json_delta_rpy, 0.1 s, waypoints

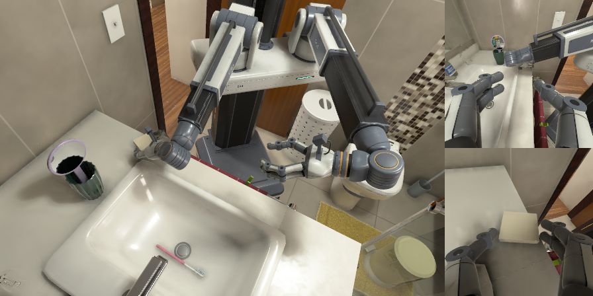R 262 -543 906, -74 -31 -60, -46 88 11, 71, tips 0 -44 146, 12 44 147, -12 43 147. L 561 -250 1147, -57 -75 -34, -77 63 -8, 50, tips 0 34 145, 12 -33 146, -12 -33 147. Camera 868 -515 1662, -55 24 -80, 29 95 9

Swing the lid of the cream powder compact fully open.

{"right": {"position": {"x": 0.2, "y": 0.2, "z": 0.0}, "grip": 0.63, "thumb": {"thumb_x": 0.0, "thumb_y": -4.5, "thumb_z": 0.1}, "index": {"index_x": 0.0, "index_y": 3.5, "index_z": 0.1}, "middle": {"middle_x": 0.0, "middle_y": 4.3, "middle_z": 0.1}}, "left": {"position": {"x": -0.4, "y": 0.2, "z": 0.2}, "rotation": {"roll": -0.5, "pitch": 0.0, "yaw": 0.6}, "grip": 0.39, "thumb": {"thumb_x": 0.0, "thumb_y": 0.1, "thumb_z": 0.0}, "index": {"index_x": 0.0, "index_y": 0.7, "index_z": 0.1}, "middle": {"middle_x": 0.0, "middle_y": 0.7, "middle_z": -0.2}}}
